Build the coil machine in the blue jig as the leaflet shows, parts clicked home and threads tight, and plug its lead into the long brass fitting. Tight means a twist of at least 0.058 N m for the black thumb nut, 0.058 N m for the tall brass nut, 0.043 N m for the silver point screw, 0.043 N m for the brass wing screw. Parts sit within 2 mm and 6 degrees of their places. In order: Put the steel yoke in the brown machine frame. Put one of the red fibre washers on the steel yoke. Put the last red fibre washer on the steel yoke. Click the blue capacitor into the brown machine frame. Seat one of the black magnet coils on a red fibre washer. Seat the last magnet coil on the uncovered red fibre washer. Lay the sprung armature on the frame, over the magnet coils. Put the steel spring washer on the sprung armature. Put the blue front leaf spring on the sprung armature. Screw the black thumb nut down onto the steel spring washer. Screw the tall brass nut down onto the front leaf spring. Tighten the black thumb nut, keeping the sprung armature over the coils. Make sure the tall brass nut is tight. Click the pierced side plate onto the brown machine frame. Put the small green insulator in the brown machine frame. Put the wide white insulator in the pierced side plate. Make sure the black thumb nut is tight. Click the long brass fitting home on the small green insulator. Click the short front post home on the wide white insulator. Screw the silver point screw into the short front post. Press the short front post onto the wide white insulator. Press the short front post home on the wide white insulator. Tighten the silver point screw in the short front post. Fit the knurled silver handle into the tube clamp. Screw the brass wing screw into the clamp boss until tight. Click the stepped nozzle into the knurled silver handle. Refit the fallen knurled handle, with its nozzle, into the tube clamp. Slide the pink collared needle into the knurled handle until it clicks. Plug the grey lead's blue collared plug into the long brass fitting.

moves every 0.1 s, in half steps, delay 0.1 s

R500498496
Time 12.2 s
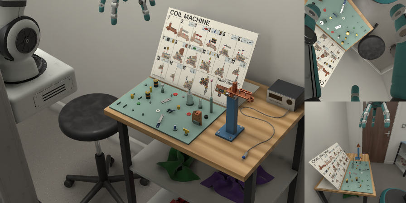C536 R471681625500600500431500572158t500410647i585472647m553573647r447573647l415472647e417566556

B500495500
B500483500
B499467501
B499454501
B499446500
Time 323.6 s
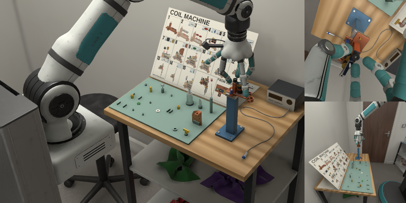C536 R556732592500600499590500543028t500478647i613463629m513518646r487518647l388463630e480621543

Rl499500499
R498498498500502500500l496499496
R498498498500504500500l496499496
R500498498502506500500
hold
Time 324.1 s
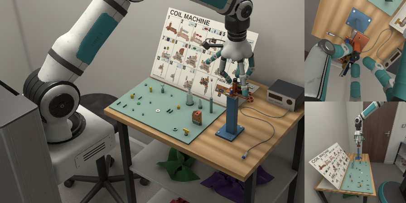C536 R556732592500600499591500542028t500478647i613463629m513518646r487518647l389464631e480621543

Rl498499498
R498498498
hold
Rl497499497
R498498498500504500500
R498498498500508500500
hold
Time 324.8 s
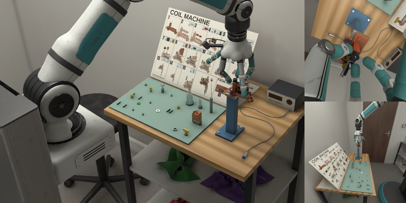C536 R556732592500600500592500539028t500478647i613463629m513518646r487518647l389464631e480621543

hold
R500498496500494500500t500501500l498500498
R500498496500458500500t500504500m498497500r502497500
R500500498500420500500t500504499m498498499r502497499
R500502498500402500500t500513493i498501502m493490494r507490494l500499500
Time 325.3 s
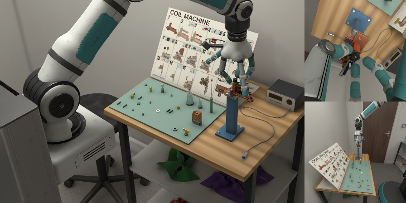C536 R556732592500600500583500555025t500480647i613463629m512517647r488517647l390464632e480621543

R500502498500398500500t500501500i500500499m499499500r501498500l497499497
R498500498500398500500t500504498i499500500m498497498r502496498l498499498
R498498498500398500500t500510494i497501503m495493495r505493495l501500501
R498498498500398500500t500518488i494502505m490487490r510487490l504501504
R500498498500406500500t500513492m493490494r508490493l507502505
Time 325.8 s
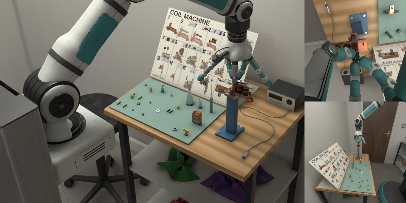C536 R556733592500600500514500599011t500488643i611464630m508511643r491511644l390464632e481621543

R498500498500440500500t500504498i494502505m496495498r505495497l507503505
Rt500505497i494502505m496495497l506502505
R498502496500496500500t500505497i494502504l506502504
Rt500503498i494502504m498498498r503498498l506502504
Rt500501500i494502504m499499500r502500500l502501501
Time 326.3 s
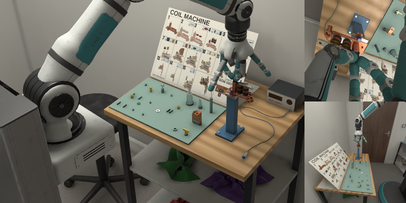C536 R556732592500600500468500595002t500493641i601467639m506508642r493507642l400467640e480621543

Rt500499500i495502503m499500500r501500500l496499497
Rt500496502i501500500m501502501r500503501l495498497
Rt500490504i510497493m504506503r497507503l490497493
Rt500486505i515495488m506509504r495510504l486495489
Rt500486505i513496490m506509504r495510504l490497492
